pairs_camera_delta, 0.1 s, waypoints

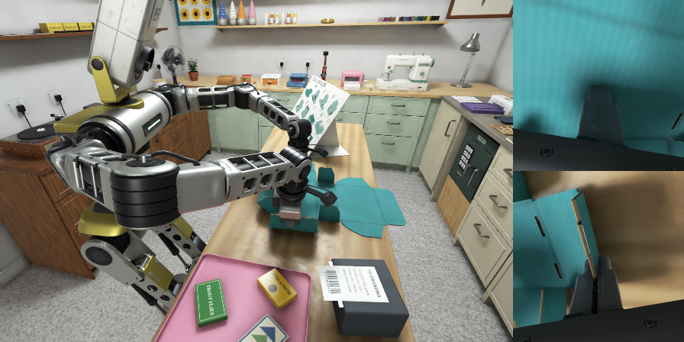R 91 135 671, 7 71 70, -17 70 -69, 2. L 132 66 865, -1 95 32, -19 31 -93, 0. Base. Camera 514, -2 -86 -51

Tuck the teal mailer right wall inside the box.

R: position x=+4 y=-32 z=-3 rotation rx=-1.2 ry=-0.1 rz=+0.4 grip=-2 | L: position x=+0 y=+16 z=+10 rotation rx=+0.5 ry=+0.2 rz=+0.7 | base forward=+0 left=+0 turn_left=+0.0
